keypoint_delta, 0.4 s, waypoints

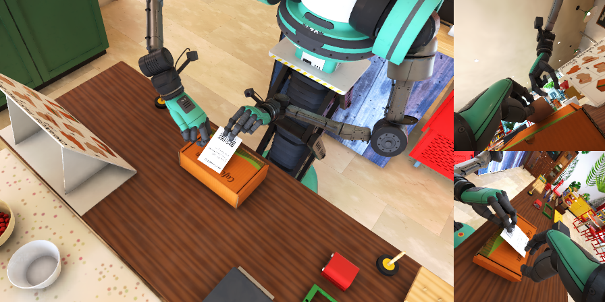R -39 723 591, 2 100 -1, 76 -2 -65, 29, tips 15 24 124, 23 69 125, 6 69 125, -10 40 66, -21 39 60. L 55 745 615, -64 36 -68, 24 93 27, 0, tips 13 -42 124, 23 -54 125, 2 -51 124, -10 -43 56, -22 -42 51. Base. Camera 1750, 5 80 60, 100 -6 0

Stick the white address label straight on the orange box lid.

R499500500504500498497500503t500500500i500499500m500500500r500500500l500500500 L501515501499499499499499500t501481492i498508497m503511493r500500500l500500500 B500500500
